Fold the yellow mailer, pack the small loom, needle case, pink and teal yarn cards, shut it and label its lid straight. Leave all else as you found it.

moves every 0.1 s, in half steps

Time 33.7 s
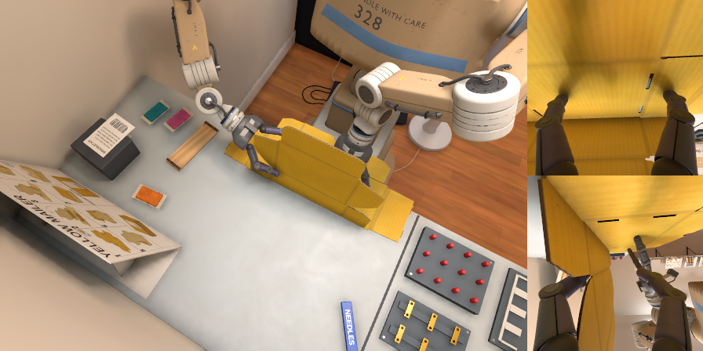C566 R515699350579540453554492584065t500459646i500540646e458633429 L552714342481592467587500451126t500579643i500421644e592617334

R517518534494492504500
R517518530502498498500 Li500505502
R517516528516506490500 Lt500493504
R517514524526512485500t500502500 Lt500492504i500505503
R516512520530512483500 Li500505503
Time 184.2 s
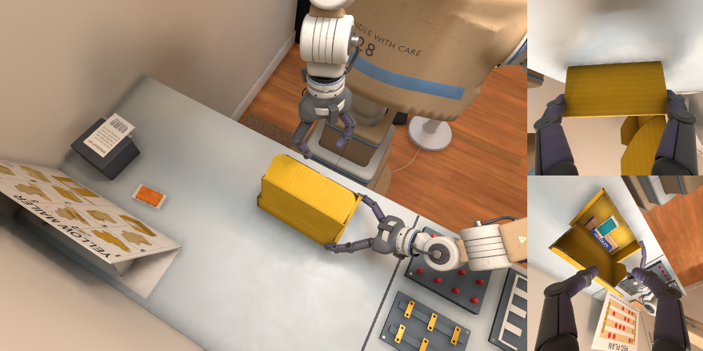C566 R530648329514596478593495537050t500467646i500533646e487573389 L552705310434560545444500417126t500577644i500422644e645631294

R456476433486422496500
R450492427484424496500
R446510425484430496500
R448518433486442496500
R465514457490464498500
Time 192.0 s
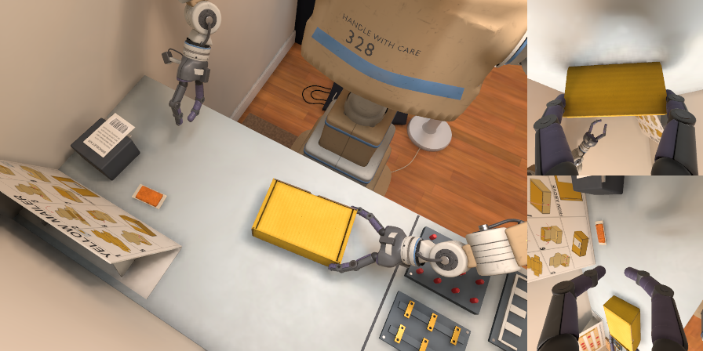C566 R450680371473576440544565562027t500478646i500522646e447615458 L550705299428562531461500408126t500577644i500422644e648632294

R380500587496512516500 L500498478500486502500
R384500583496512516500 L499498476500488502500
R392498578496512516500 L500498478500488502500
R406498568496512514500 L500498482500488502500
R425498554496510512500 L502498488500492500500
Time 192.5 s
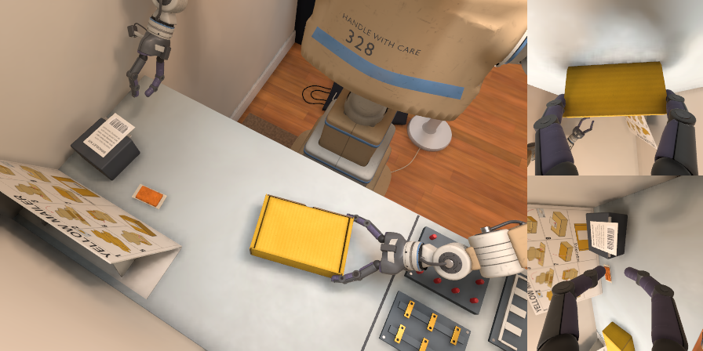C566 R422680390459570441542572556027t500478646i500522646e463632483 L549705294424560523471500404126t500577644i500422644e650633295

R457498531e518518516 L502498492500496500500
hold
R502496502
hold
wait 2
R504494498
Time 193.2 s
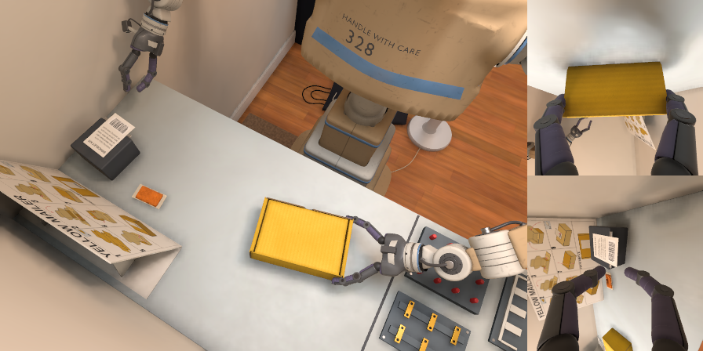C566 R418681393456568441541573555027t500478646i500522646e466635486 L549705293424560523471500404126t500577644i500422644e650633295

R506494498 L504498500
hold
R504496500
hold
hold
R496524492494500504500
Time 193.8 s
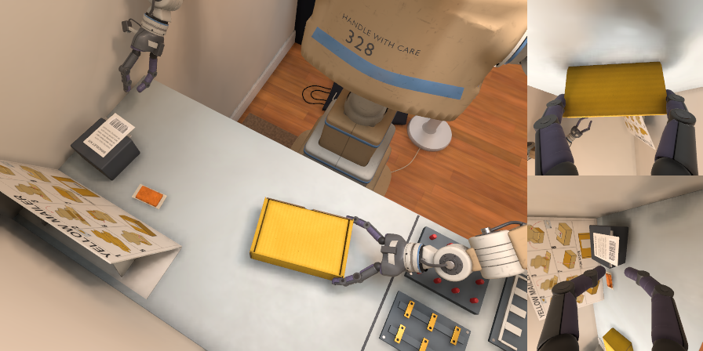C566 R418680392456568441540573554027t500478646i500522646e465635486 L549705293424560523471500404126t500577644i500422644e650633295

R490552480490498508500 Lt500487504i500522506
R481568474486500510500t500501500 Lt500488504i500520506
R477568471484500512500e484496484 Lt500489504i500519506
R473552473486500512500e465474469 Lt500490504i500518506
R473532473488500510500e445444447
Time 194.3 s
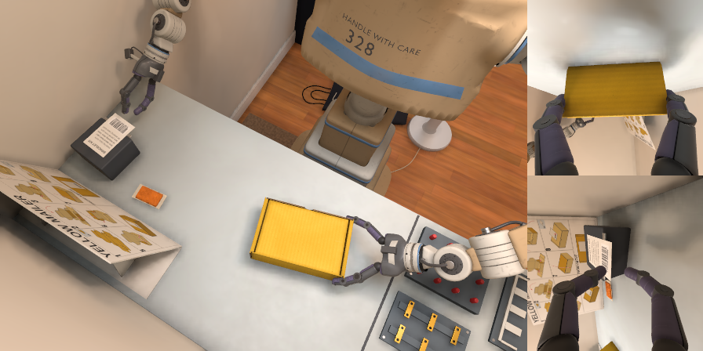C566 R412696384451557434534582546027t500479646i500522646e462634482 L549705293424561523472500404126t500577644i500422643e650633295

R477514469492500506500e445446439 L504496500i500517506
R481506466e455462439
R485498474
R488494480
hold
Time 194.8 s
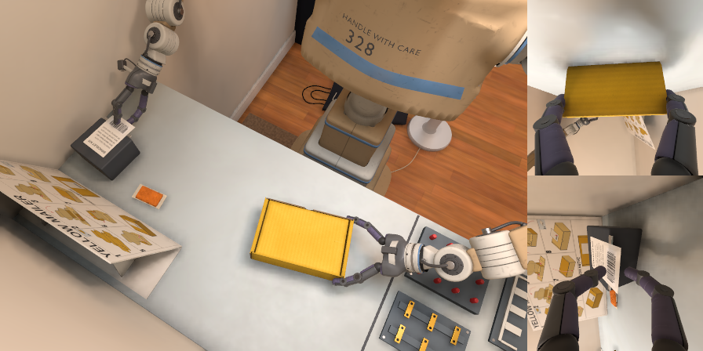C566 R407698377450555433532584544027t500479646i500522646e453626471 L550705292424561523472500404126t500577644i500422643e650633295

hold
Lt500491503
Rt500505500i500496500 Lt500495502i500508504
R502496500 Lt500500501i500500501
Rt500505500i500495500 L502498502t500502499i500498499
Rt500505500i500495500 Lt500504497i500497497
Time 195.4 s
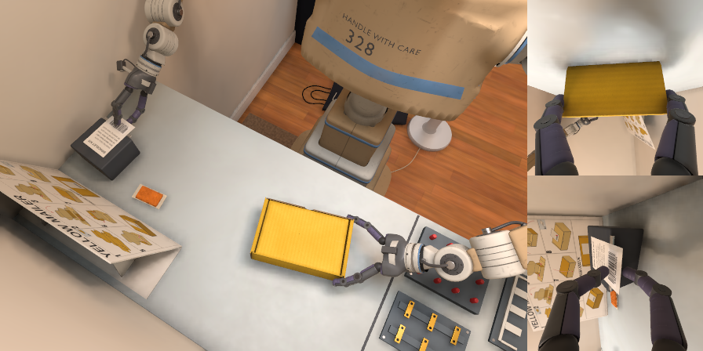C566 R407698377450555433532584544018t500483646i500518646e453626470 L550705292424560523472500404126t500579643i500419643e650633295

Rt500505500i500495500 Lt500513491i500490493
Rt500505500i500495500 Lt500517487i500483488
Rt500505500i500495500 Lt500512492i500489493
Rt500505500i500495500 Lt500504497i500496497
Rt500505500i500495500
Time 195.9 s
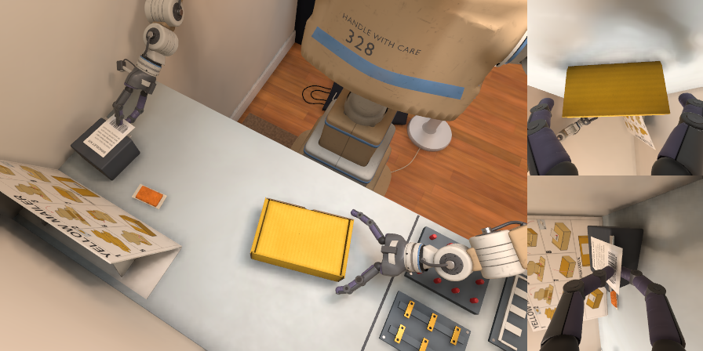C566 R407698377450555433532584544003t500491646i500511647e453626470 L550705293424560523472500404126t500595632i500405633e650633295

Rt500504500i500495500
Rt500499500i500494500
Rt500502499i500497499
Rt500507497i500491496
Rt500513494i500485492
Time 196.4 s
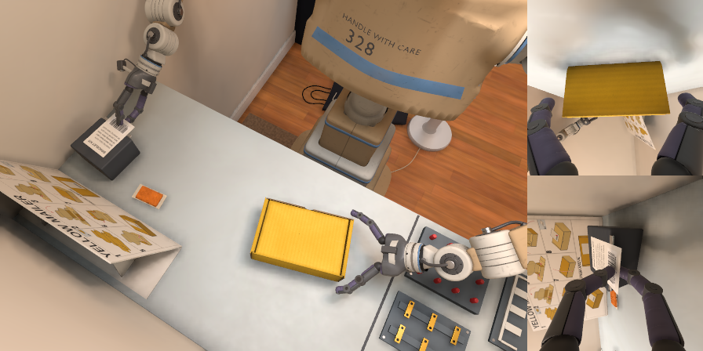C566 R407697377450555433532584544000t500492646i500509647e453626470 L550705293424560523472500404126t500595632i500406634e650633295

Rt500515493i500481490
R504488502 L516490498t500499501i500503502
R504474504502500498500 L538478493t500496503i500509505
R506456506504500498500e510498522 L548466489t500490508i500511508
R508444508504500498500e510494522 L542456493t500489508i500511508
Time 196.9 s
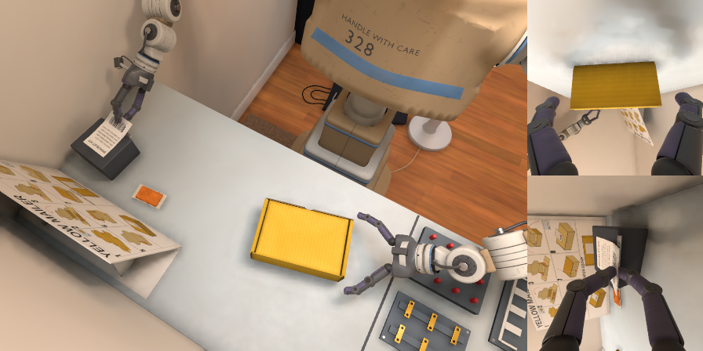C566 R407693377451556433533583545000t500495646i500506646e454626473 L555701291424561522472500404126t500590636i500413638e656630296

R508430508506500496500i500484492 L524444491500498498500t500489508i500510507
R506418508508500494500 L508434486500496494500t500489507i500512506
R510418506508500494500 L496436480498498492500t500490505i500512504
R518438500508498494500 L494452482496498492500t500491502i500511502
R540462481508496496500 L488470486494498494500t500493501i500514501
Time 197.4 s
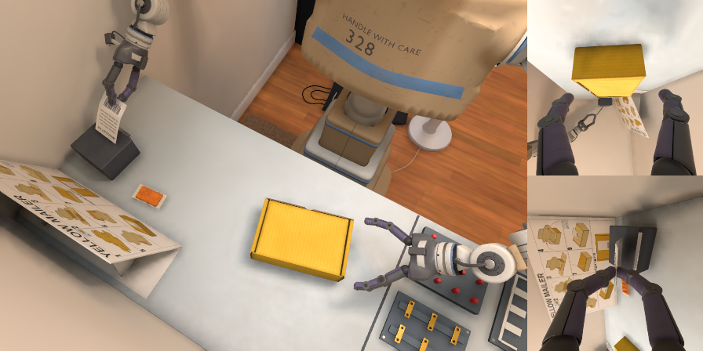C566 R410676379454562436536579550000t500495646i500506646e457625477 L557687287426564520474500403125t500573646i500430647e658622296

R567474458506494498500 L480482490490500496500t500495500i500512500
R595482438506492498500 L468490495486500498500t500494500i500511500
R614486425506488498500 L460492499484500498500t500490500i500511500
R630490415506486498500 L454492501482500498500t500490500i500512500
R638490411504488498500e455446349 L454492503482500498500t500491500i500512500e456484493
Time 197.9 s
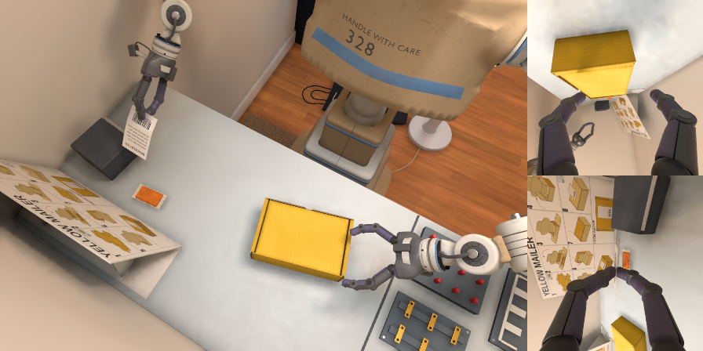C566 R434672363460566436533575557000t500495646i500506646e448619461 L548685285428568512474489404093t500559646i500449647e650619294

R640492409504488498500e470434319 L456494503484498500500t500493500i500512500
R632492415502488498500e498426308 L464494503486498500500t500493500i500512500
R626494419502488498500 L476496503t500492500i500512500
R622496423500490498500e552438319 L492496502496500500500t500491500i500512500
R624496423498488498500e580434330 L500496502t500490500i500512500
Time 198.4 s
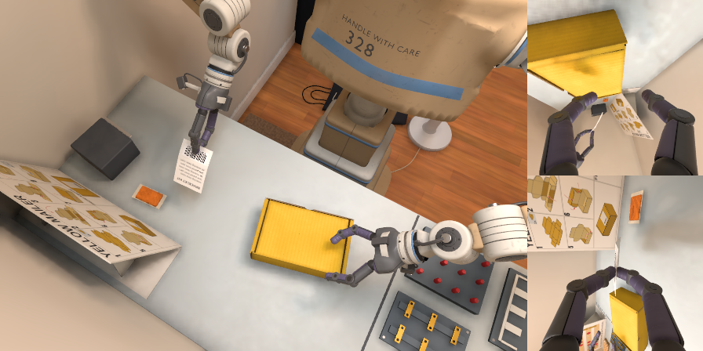C566 R468671341468567433528574561000t500495646i500506646e450601414 L540684285428569505474480405063t500547646i500467647e643617293

R624498423498488500500e599442350 Lt500491500i500512500
R626498423498488500500e611460365 Lt500489500i500513500
R622500425496488500500e614470391 Lt500488500i500512500
R616500429496488500500e604488414 Lt500488500i500506500
R607502436496490500500e587506434 Lt500487500i500504500
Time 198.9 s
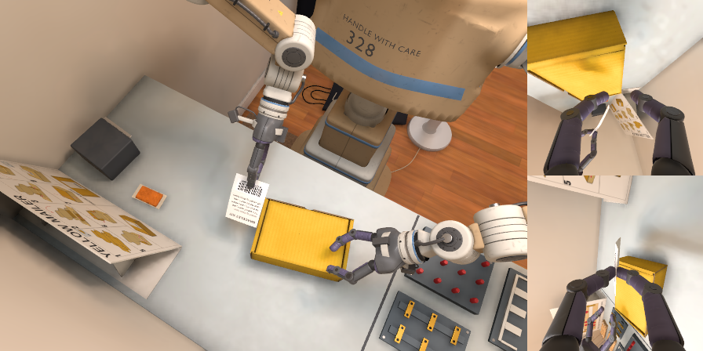C566 R498672321474565429521576562000t500495646i500506646e478590381 L540684285428569505474480405029t500530646i500484647e643617293

R597502444498490498500e571516450 Lt500487500
R585504450498490498500t500513493i500485493 Lt500498499i500504499
R571506458498492500500 Lt500495498i500510496
R559508465498494500500 Lt500497499i500503499
R541506477 Lt500491498i500507497
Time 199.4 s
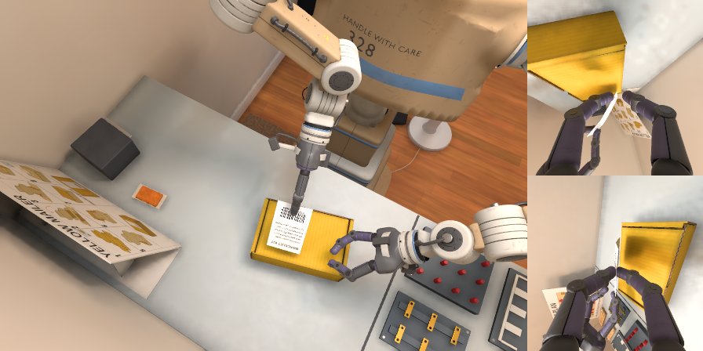C566 R520674307479564427517576562000t500495646i500506646e495595371 L540684285428569504475480405010t500518645i500491645e643617293

R520502492500496498500 Lt500489497i500511495
Lt500499501i500495502
hold
R498498504498500500500
hold
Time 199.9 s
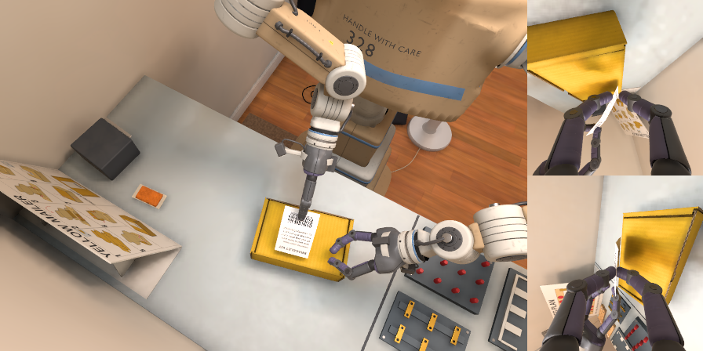C566 R522674306480564426516576562000t500495646i500506646e496596370 L540684285428569504474480406010t500514646i500488646e643617293

Li500498500
R500496502
hold
R500496504 L496496504
hold
hold
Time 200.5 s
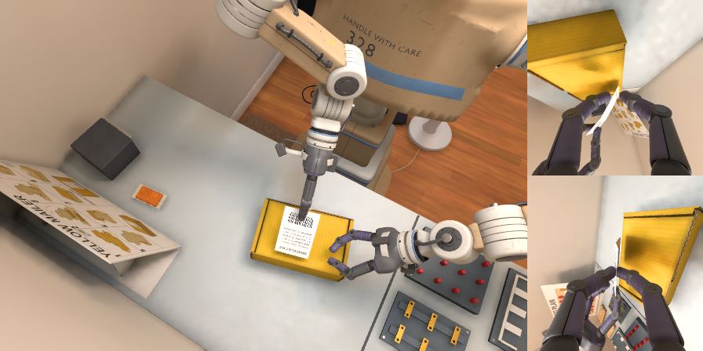C566 R522674306480564426516577562000t500495646i500506646e496596370 L540684285428569505474480405012t500514646i500486646e642617293

L500498504
hold
R500500502
R498512498
R496526494
R496534500
R500536510 L496496504
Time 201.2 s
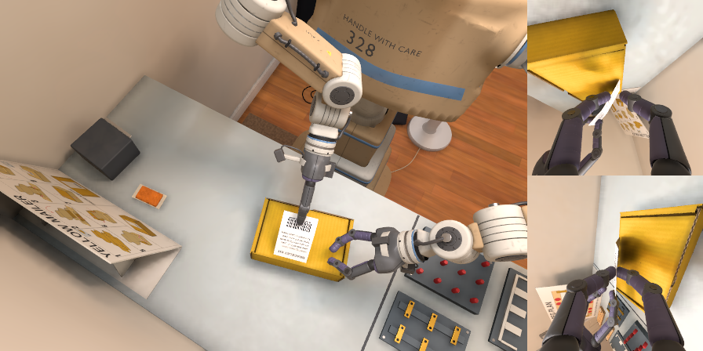C566 R522679304480564426516577562000t500495646i500506646e496600369 L540684285428569504475480405012t500514646i500486646e643617293

R506534522 L480498504
R507534530 L460502505
R507530528 L436508507
R502526520 L424510508
R502524514502500500500 L432512508
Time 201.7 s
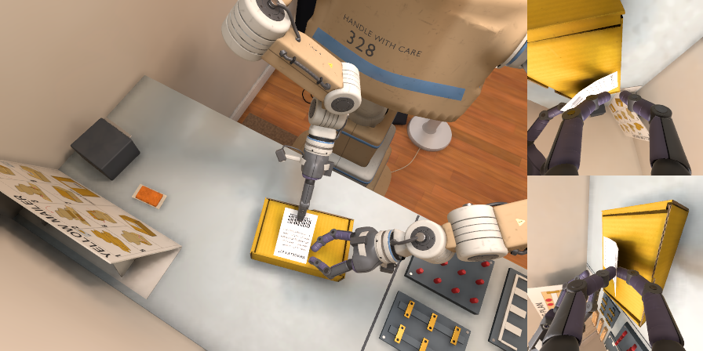C566 R523688309480564426516577562000t500495646i500506646e498606367 L528686286428569505474480406012t500514646i500486646e631619293

R502520508504500500500e502510498 L454514507
R502516504508500498500e496504500 L472516507
R500512504512500498500 L480520506
L486520506
R500500502504500498500 L490518506
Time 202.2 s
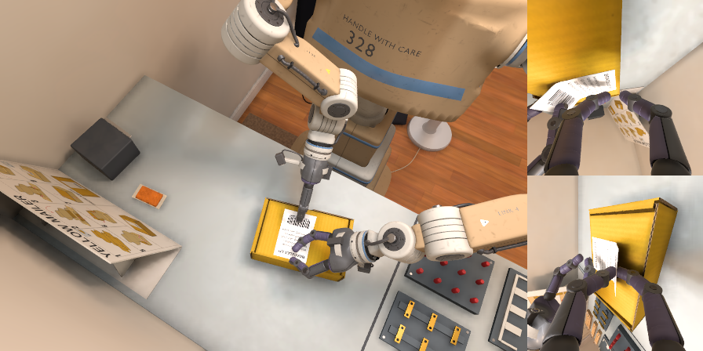C566 R523693310481569430517572567000t500495646i500506646e498607367 L520691287428569505474480406012t500515646i500486646e622623295

L496510504
R500496504
hold
hold
hold
hold
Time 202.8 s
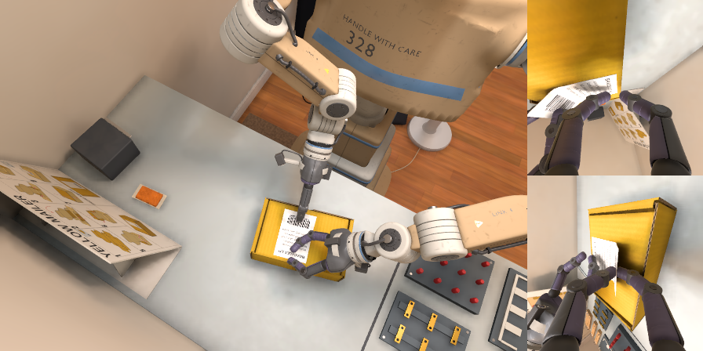C566 R523693310482570431518572567000t500495646i500506646e497607367 L519693287428569505474480405012t500515646i500486646e621624295

R498498506
hold
R498498506
hold
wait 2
L500498504
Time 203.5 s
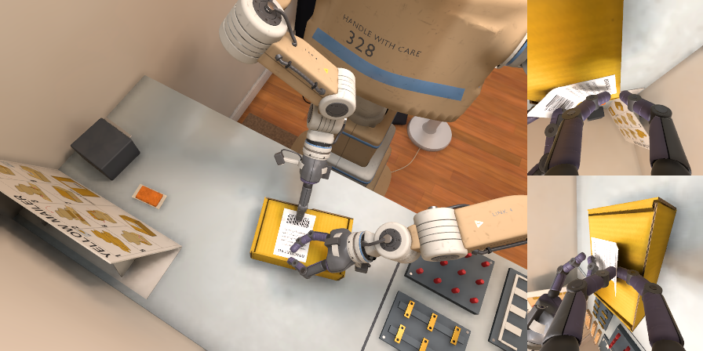C566 R523693310482570431518572567000t500495646i500506646e497607367 L519693287428569504475480405012t500515646i500486646e622624295

L500502504
L500506504
L500506502
L500504506
L502504514
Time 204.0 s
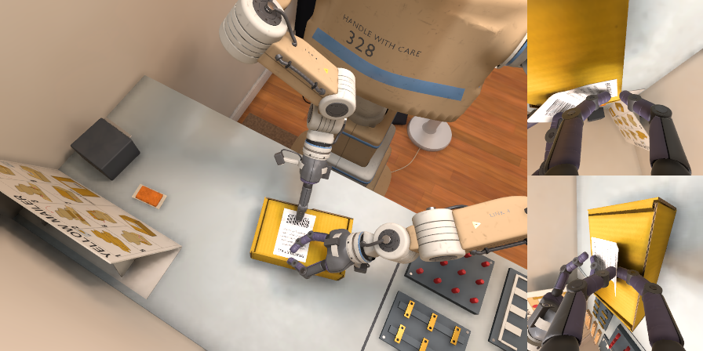C566 R523693310482570431518572567000t500495646i500507646e497607367 L519695288428569504474479406011t500515646i500486646e621625295

L506506522
L511508532i500498501
L513506538i500496502
L513504538i500493503
L511504532i500491504
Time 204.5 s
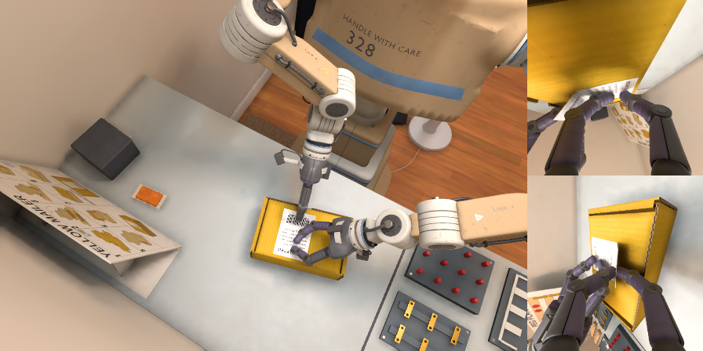C566 R523693310482570431518572567000t500495646i500506646e497607367 L521696295428569504475479405006t500515646i500492644e624626295

L507506524i500490504
Ri500486494 Li500488505
Li500486505
L502506506500500498500i500484506
Li500482506
Li500481506
Li500479507
Li500478507
Rt500508496i500491496 Li500477507
Rt500501499i500498499 Li500476507
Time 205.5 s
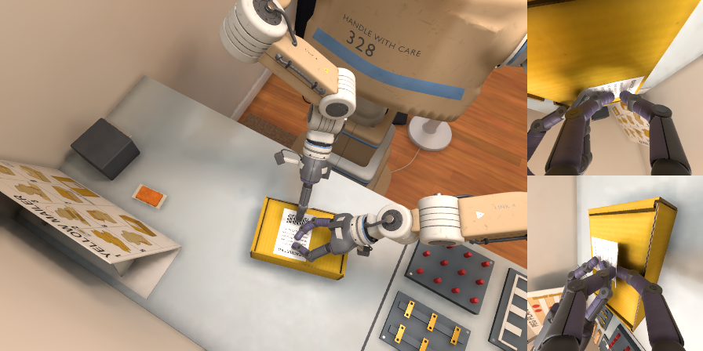C566 R523693310482570431518572567000t500495646i500507646e497607367 L522696296427569504475479405006t500515646i500492644e625626294

Rt500498500i500502500 Li500474507
Rt500496500i500504500 Li500473507
Rt500492500i500508500 Li500473507
Rt500492500i500509500 Li500472506
Ri500508501 Li500471506
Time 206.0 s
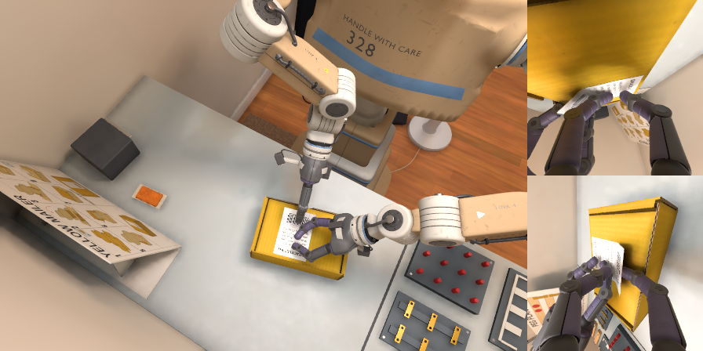C566 R523693310482570431518572567012t500486646i500515646e497607367 L522695296427568504475479405009t500515646i500489645e625626294

Ri500506501 Li500471506
R500498506 Li500472506
R502496512 Li500472506
R504496520 Li500472506
R507494530
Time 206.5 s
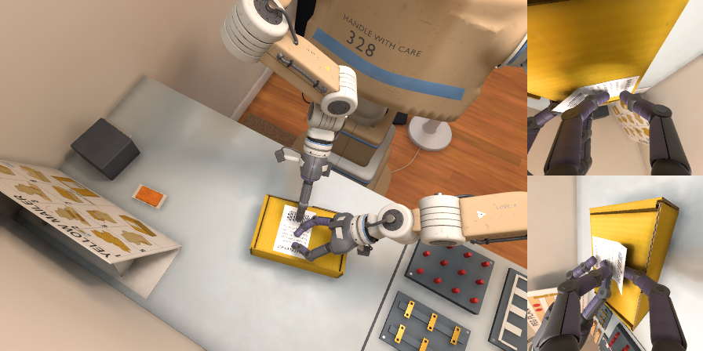C566 R523692312481570431518572567016t500485646i500517647e497607367 L522695296427568504475479405015t500515646i500483647e625626294

R507490536i500503501
R505486536502498498500i500502500
R497478536506496494500i500500499 Li500484503
R481468536514492488500i500498498 Li500490502
R465460539520490484500t500490500i500508497 Li500497502
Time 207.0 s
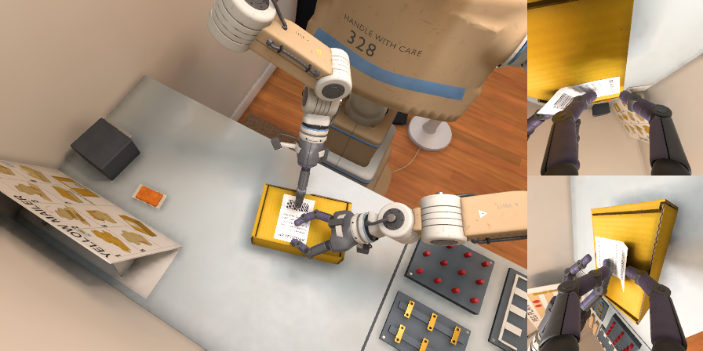C566 R522689320488574434519567572023t500484646i500523649e491603370 L521693298426567506475481405036t500515646i500462650e625626294

R451458537520488482500t500479500i500519496 Li500507501
R443462533518488482500i500517494 Li500514500
R433466532516488484500t500489500i500510494 Li500524499
R427468534516488484500i500503495 Li500533497
R431476524512490484500i500496500e420502596 L506526494i500526496
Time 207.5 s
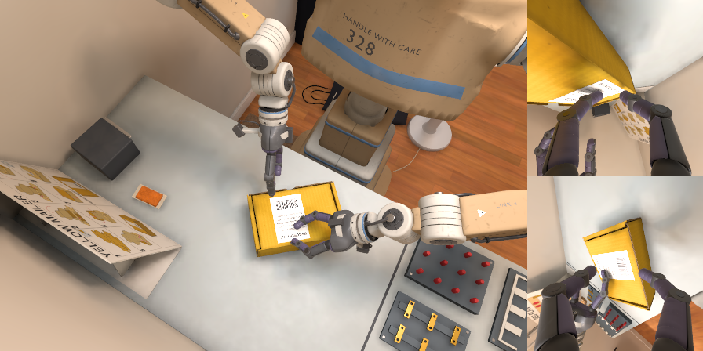C566 R506681328506583444521554582063t500464646i500543644e463600391 L522694298427568507475482405020t500515646i500477648e625626294

R444486515510492486500i500493502 Li500521495
R472492507 Li500514497
hold
Li500500501
Ri500499501 Li500496502
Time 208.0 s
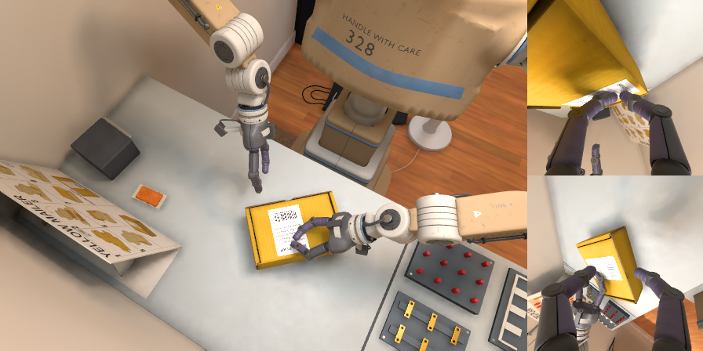C566 R501680329512584447521550584056t500464646i500536646e456601401 L521696297428569505475480405001t500515646i500496643e625627295

Li500494503
Li500492503
R504498500 Li500490504
Li500488504
Li500486505
Li500485505
Li500483505
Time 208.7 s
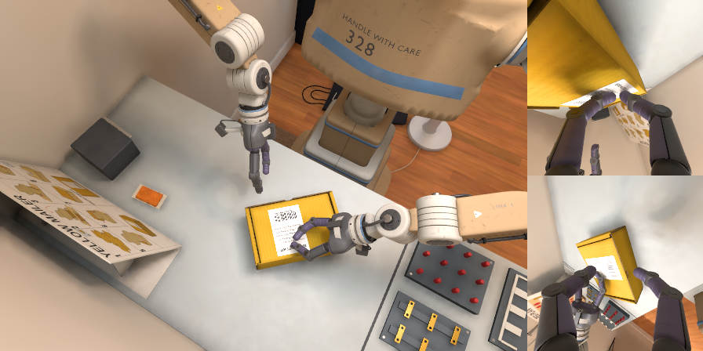C566 R501680329511584447521550584055t500464646i500536647e456600400 L521696296427569504475479405004t500515646i500494644e625627294

Li500482506
L504506510i500481506
L500508520i500480506
L497508528i500479506
L493506534i500478506
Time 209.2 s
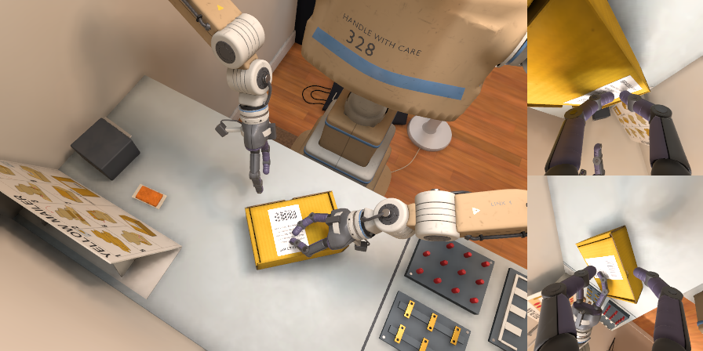C566 R501680328511584447521550584055t500464646i500536647e456600400 L521696299427569504475479405007t500515646i500491644e624627295

L491508538i500477506
L489508542i500477506
L489508542
L491508540i500479506
L493508538
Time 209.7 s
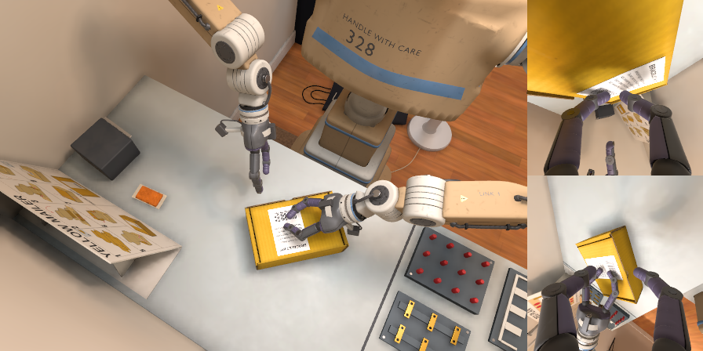C566 R501680329511584447521550584055t500464646i500536647e456600400 L517695308427569504475479405013t500515646i500485646e620627296

L493508534
L495508528
L496508520
L500506514
Li500483504
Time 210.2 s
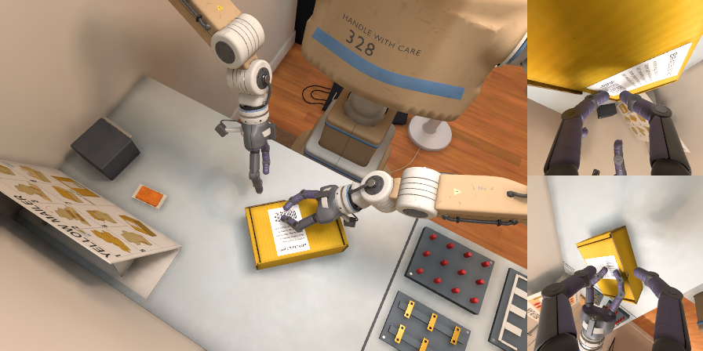C566 R501680328511584447521550584055t500464646i500536647e456600400 L516695312427569504475479405014t500515646i500483647e618628296

L502506506
Li500484504
Li500485504
hold
Li500486504
hold
R500498502t500496500i500504500 L502504504i500487503
R484490504500498496500t500485500i500515500 L504490504
R464480507502494488500t500482500i500518500 L506472504t500504500i500484502
R446472511504492484500 L514458500t500516500i500475499
R438470513504490480500 L526454495t500527500i500480497
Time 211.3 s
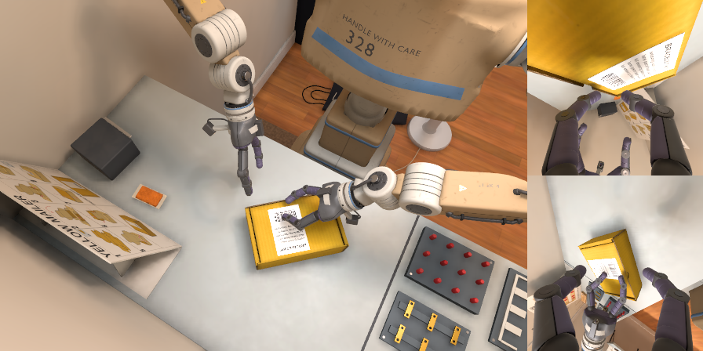C566 R495677329519584449522547585089t500447646i500552647e452602408 L517691312428569504475479405037t500520646i500467650e619625296

R440470513504492480500 L554456491498500498500t500534500i500478497
R446474509504492484500 L586460484498500496500t500525500
R468480505504494490500 L616464477498498494500
R490490502 L637466473496498494500e624464497
L645468473496498494500i500499500e632470509
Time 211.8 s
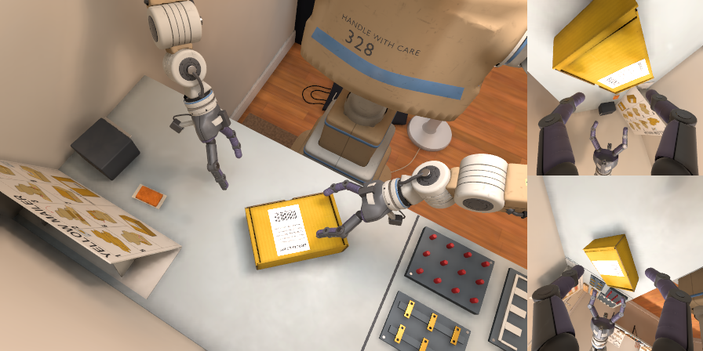C566 R484672331532582453522542588092t500445646i500554647e448603418 L540681308430571501476477406092t500555646i500446647e641616293

L645472475496498492500e639474523
Re502496496 L630474477e625484533
L608480482498500494500
L568484488498500496500
hold
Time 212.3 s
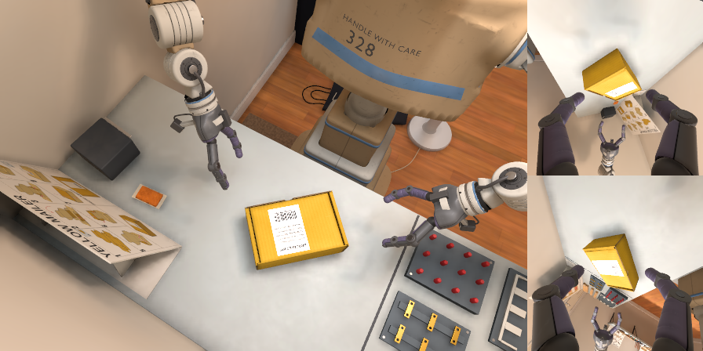C566 R484672331532582453522542588092t500445646i500554647e448603418 L569676302433574498476476406093t500555646i500445647e670613301

L504498500
hold
hold
hold
R502496504 L502498502
